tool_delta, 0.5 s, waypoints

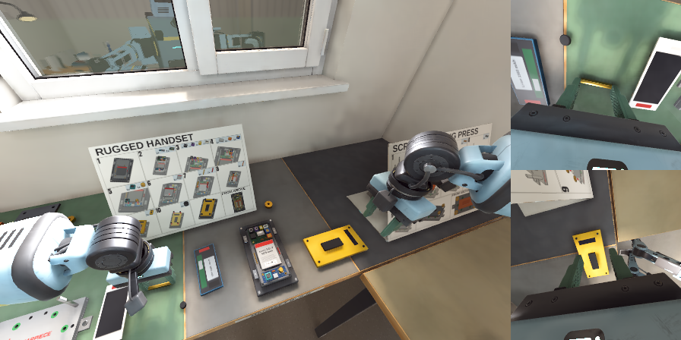R 308 401 259, 0 100 0, 30 0 -95, 48. L -245 518 160, 1 100 0, -97 1 -24, 55. Base. Head -3 41. Camera 537, 0 66 75, 100 0 0

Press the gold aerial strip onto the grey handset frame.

R500500500500499500500 L500499464499500500490 B500500500
